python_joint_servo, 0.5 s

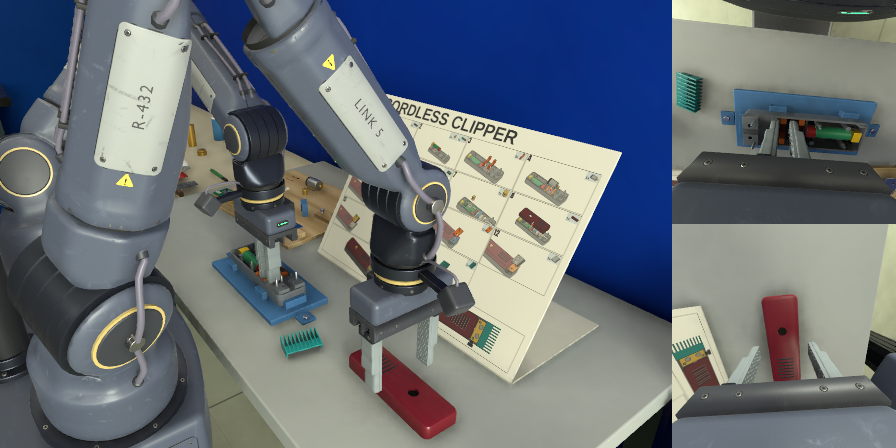R joints -14 18 -31 124 -17 37 89, 348 -299 40, 0 0 -100, -100 2 0, 68. L joints -9 46 39 116 -54 56 85, 328 -14 38, 0 0 -100, -1 100 0, 14. Torso joints 533. Base. Camera 17 -665 469, 50 74 -44, 82 -57 -3
right.servo_j([-0.237, 0.311, -0.547, 2.156, -0.301, 0.638, 1.545])
right.gripper.move(0.068)
left.servo_j([-0.160, 0.809, 0.676, 2.020, -0.937, 0.973, 1.485])
left.gripper.move(0.014)
torso.move(0.533)
base.move(0.000, 0.000, 0.000)

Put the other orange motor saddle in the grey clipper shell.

left.servo_j([-0.138, 0.728, 0.733, 1.992, -0.843, 1.053, 1.409])
left.gripper.move(0.012)
